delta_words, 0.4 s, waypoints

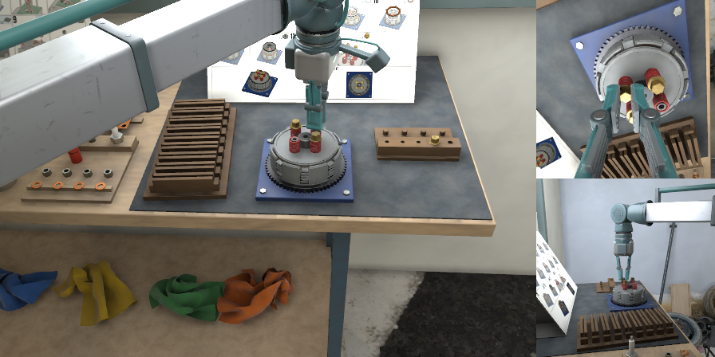R 54 480 688, 0 100 0, -36 0 -93, 11. Base. Camera 581, -3 66 75, 100 5 0

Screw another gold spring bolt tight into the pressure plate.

R left 1 cw 22 close 11 B500500500
